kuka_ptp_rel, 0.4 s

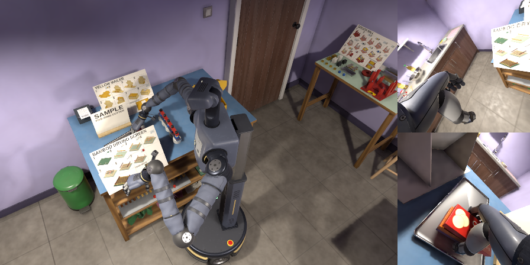R joints 25 78 -61 77 130 -29 -70, 442 -508 842, 0 0 -100, 85 53 0, 59, tips 15 9 124, 21 84 125, 4 83 126, -12 85 122, -28 84 109. L joints 65 47 -38 131 64 -104 49, 455 176 1201, 1 0 -100, -97 26 0, 69, tips 15 -5 124, 21 -89 125, 4 -89 125, -13 -90 122, -27 -89 109. Torso joints 799. Base. Camera 333 948 2397, -15 -66 -74, -97 22 0

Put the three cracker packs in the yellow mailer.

R: GRIP(39.7)
R: SET_thumb({thumb_x 0.1, thumb_y 12.9, thumb_z -1.0})
R: SET_index({index_x 0.0, index_y -4.9, index_z -0.1})
R: SET_middle({middle_x 0.0, middle_y -2.9, middle_z -0.8})
R: SET_ring({ring_x 0.0, ring_y -6.1, ring_z 0.0})
R: SET_little({little_x 0.0, little_y -3.7, little_z -0.3})
